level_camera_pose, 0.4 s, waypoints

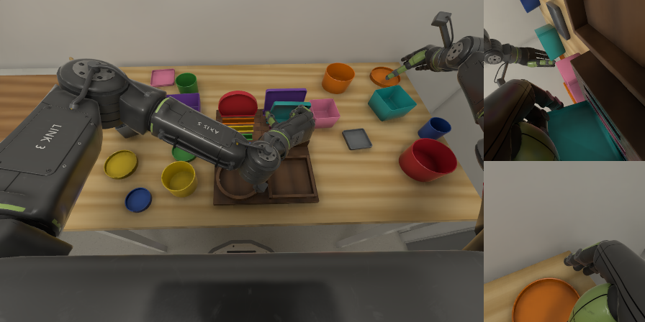R 515 457 605, -38 84 39, 71 -1 70, 96, tips 15 -12 123, 21 104 125, 4 107 125, -12 107 122, -28 105 102. L 121 421 371, -6 29 95, -100 -8 -4, 62, tips 15 6 125, 16 -98 126, 6 -45 63, -10 -43 56, -22 -42 51. Base. Head -1 61. Camera 508, 0 87 49, 100 0 0
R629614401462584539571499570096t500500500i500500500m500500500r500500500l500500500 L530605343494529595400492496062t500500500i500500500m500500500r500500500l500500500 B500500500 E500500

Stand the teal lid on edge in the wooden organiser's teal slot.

R629614401463584539571499570096i500501499m500499500 L530607344495536593400494497048t501479502i500521503m500500501 E501500
